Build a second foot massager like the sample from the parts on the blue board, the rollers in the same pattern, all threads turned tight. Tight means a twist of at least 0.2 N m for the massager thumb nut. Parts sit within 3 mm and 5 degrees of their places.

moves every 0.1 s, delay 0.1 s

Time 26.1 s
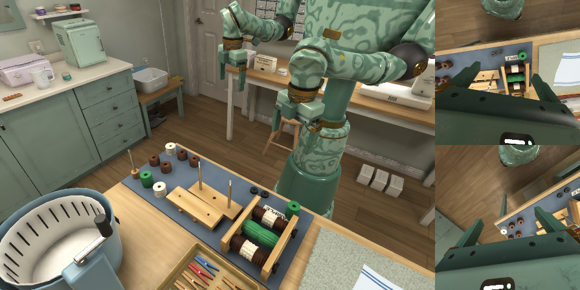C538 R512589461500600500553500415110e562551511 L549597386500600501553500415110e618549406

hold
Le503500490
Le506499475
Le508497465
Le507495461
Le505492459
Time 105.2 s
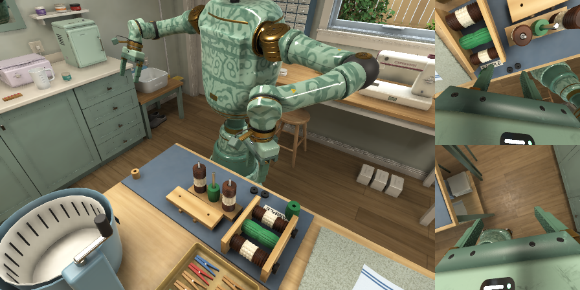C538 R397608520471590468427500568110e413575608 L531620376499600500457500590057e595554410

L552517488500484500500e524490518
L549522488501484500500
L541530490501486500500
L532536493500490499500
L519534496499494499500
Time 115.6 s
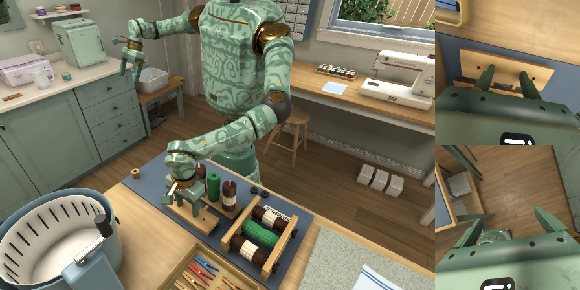C538 R397608520471590468427500568110e413575608 L476651369500600501420500560054e539579401

L501479501
L502475502
L503479503500496500522
L502488502500478500500e504490497
L501497501500459500500e501492498
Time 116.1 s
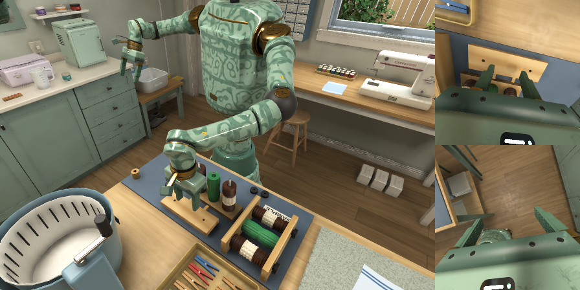C538 R397608520471590468427500568110e413575608 L477642370500600500416500554071e542574399

L500499501500450500500
L500499501500447500500
L501499500500447500500
L501500500500447500500
L500500500500447500500
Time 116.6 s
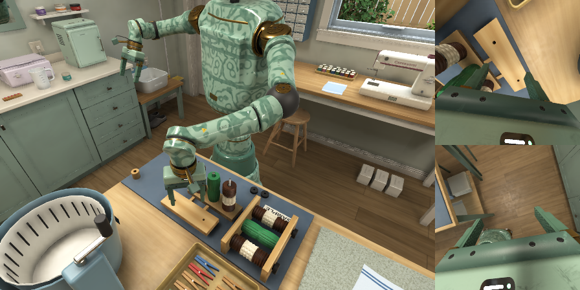C538 R397608520471590468427500568110e413575608 L477642370500600500407500464076e542572399

L500500500500451500500
L500499500500470501500
L500499500500489500500
hold
L501500501
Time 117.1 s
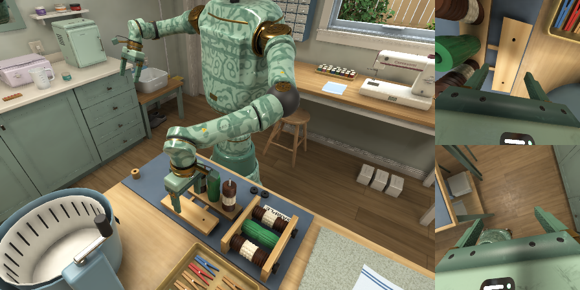C538 R397608520471590468427500568110e413575608 L477642370500600500441500419076e541572398

hold
hold
L499516500
L499530500500501501500e493511503
L499529500
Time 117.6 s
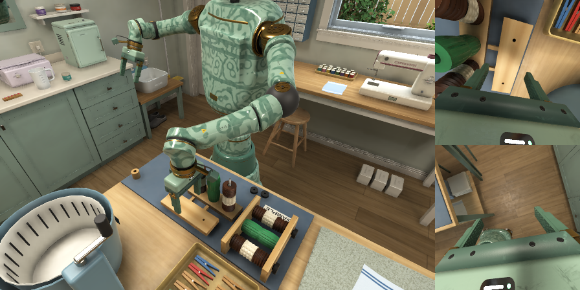C538 R397608520471590468427500568110e413575608 L477646370500600500441500420076e540574399

L500520499
L500511501
L501504501500500500460
L500500500500500500460
L500500500500500500460
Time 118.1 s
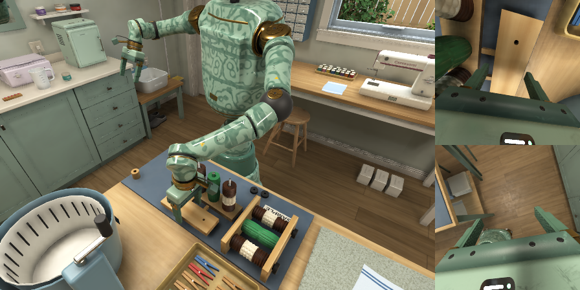C538 R397608520471590468427500568110e413575608 L477654370500600500440500420059e539577400

L500500500500500500490
L500500500500500500490
L500500500500500500490
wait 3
L501482500
L502462499
L504449496
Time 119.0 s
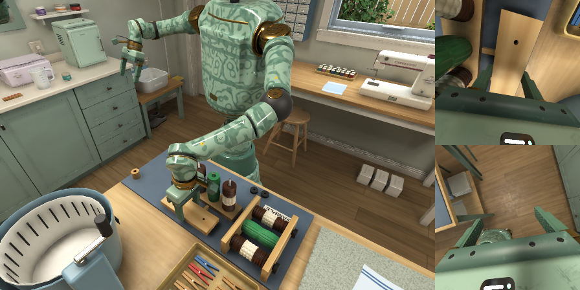C538 R397608520471590469427500568110e413575608 L476649370500600500440500420060e541573399

L507445493500501500500
L509445490
L510450487500502500500
L510461487
L509473489500501499500
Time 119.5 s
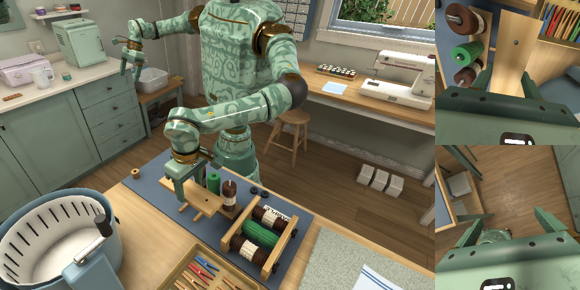C538 R397608520471590468427500568110e413575608 L481622365499600500438499422060e546563397

L506486494500501499500
L502495498
hold
hold
L508499514
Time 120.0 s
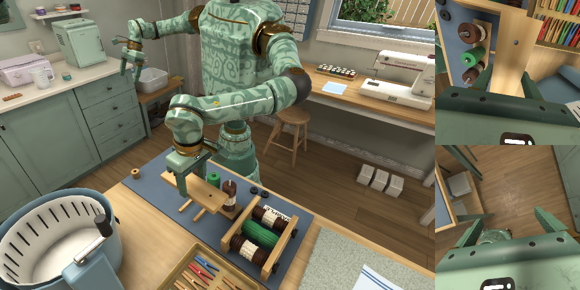C538 R397608520471590469427500568110e413575608 L483618362500600500437500422060e546561397

L517499527
L523499534
L523500535501500501500e534494502
L521501533
L518502529
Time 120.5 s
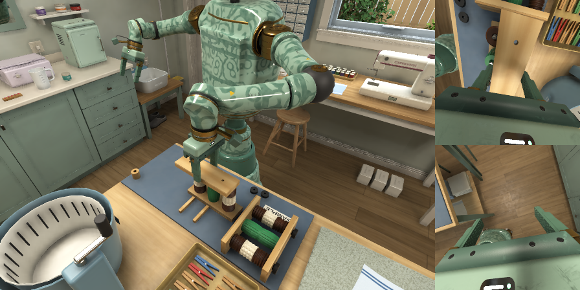C538 R397608520471590468427500568110e413575608 L493617379499600499437499422060e563559397

L512505519
L506508509
L502508503
L500507501
hold
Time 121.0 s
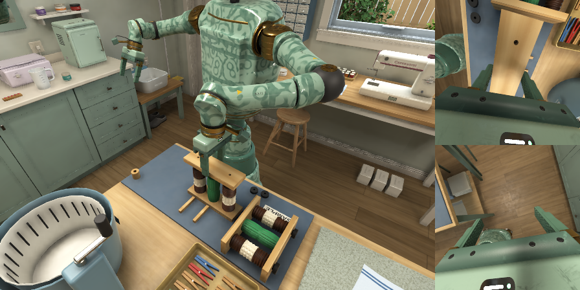C538 R397608520471590468427500568110e413575608 L496621384499600500437500422060e567560398

hold
hold
hold
L500502500
L500506500
L500508501
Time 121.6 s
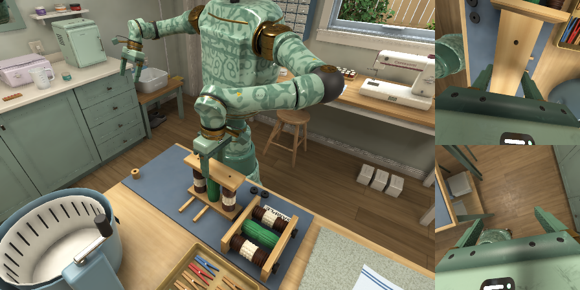C538 R397608520471590468427500568110e413575608 L496623384499600500437500422060e567561398

L500507501
L500507501
L500506500
L500504501
L500501501
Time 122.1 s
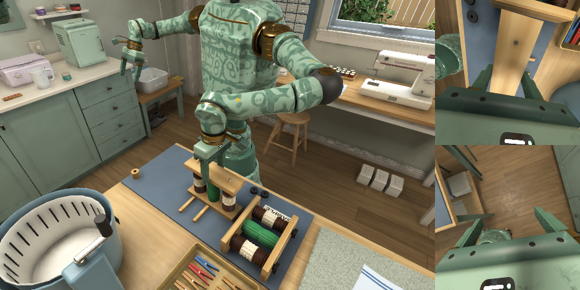C538 R397608520471590468427500568110e413575608 L496627384499600500437500422060e566562398

hold
hold
L500500501500500500513
hold
hold
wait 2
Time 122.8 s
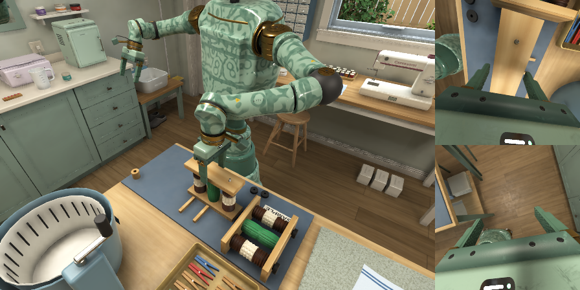C538 R397608520471590468427500568110e413575608 L496627384499600500437500422073e566562398

hold
L502483500
L504467501500499500500
L510462503500497500500
L519466505500494500470
L529481508500491500500
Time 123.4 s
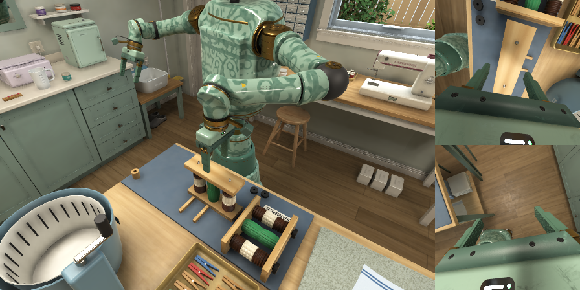C538 R397608520471590468427500568110e413575608 L500612385499600500441499419056e572558399

L537498510500490499500
L541514511501489499500
L540524511501488500500
L536532510501489500500
L532537510500491500500
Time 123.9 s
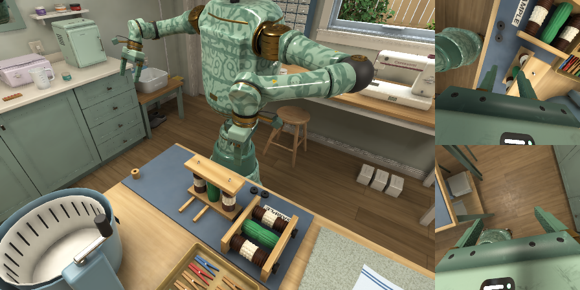C538 R397608520471590468427500568110e413575608 L520620391499600500459500409043e590557407

L527541508500492500500
L521543506500494500500
L515544504500496500500
L509542502500497500500
L504534501
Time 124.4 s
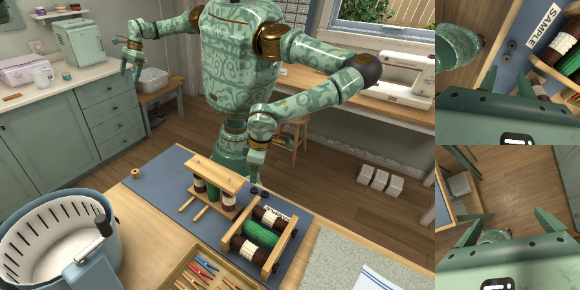C538 R397608520471590468427500568110e413575608 L530644394500600500468500405043e594558409

L502523501
L501512501
hold
hold
hold
L499508501
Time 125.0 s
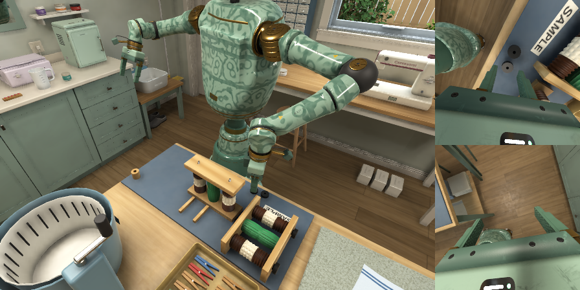C538 R397608520471590468427500568110e413575608 L531650394500600500469500405043e592559408

L499517501
L500516501
L500510499
L500505500
L500503501500500500460
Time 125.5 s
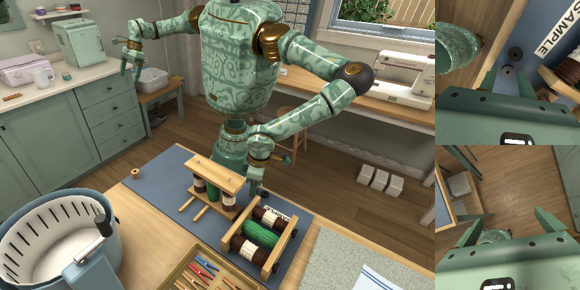C538 R397608520471590468427500568110e413575608 L531657394500600500469500405043e589561407

L500501500500500500460
L500501500500500500474
hold
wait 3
L501483500
L501465500
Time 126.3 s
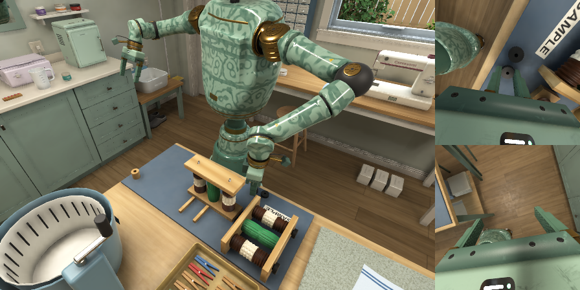C538 R397608520471590468427500568110e413575608 L531656394500600500469500405025e590560407

L499453500
L498448499500499500500
L496447497501498499500
L492448495501497499500
L485451490500495500500
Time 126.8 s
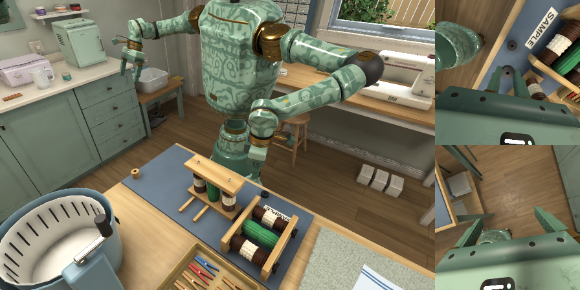C538 R397608520471590468427500568110e413575608 L529630393500600500471500404025e596555411

L478456485500493500500
L468469479500489500500
L460484475500486500500e461506478
L458496473500486500500e457504479
L461503474499487500500
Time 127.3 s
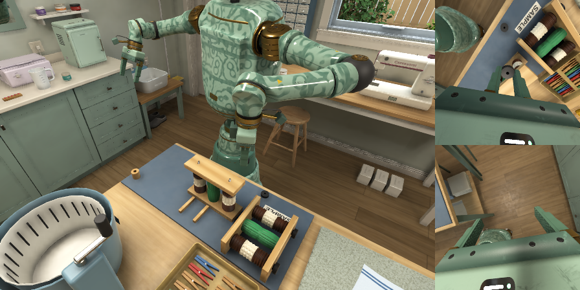C538 R397608520470590469427500568110e413575608 L514614382500600501489501401025e581557402

L469507480499489500500
L479508487499492501500
L490506494
L498502498
L500499500500500500500
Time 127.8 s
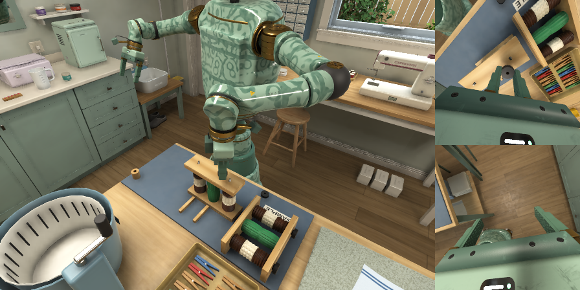C538 R397608520471590468427500568110e413575608 L502618374500600500503500400025e570559399

hold
hold
L510502500
L518505500
L515507501
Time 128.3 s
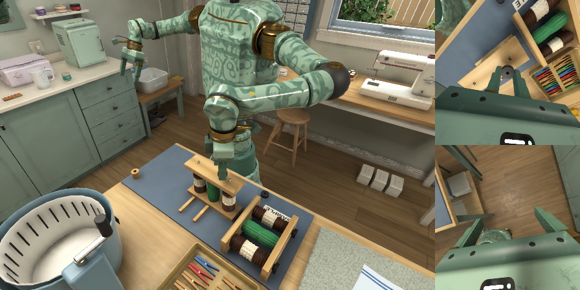C538 R396608520471590468427500568110e413575608 L504618374500600500503500400025e573559400

L508509501
L502508500
L500506500
hold
hold
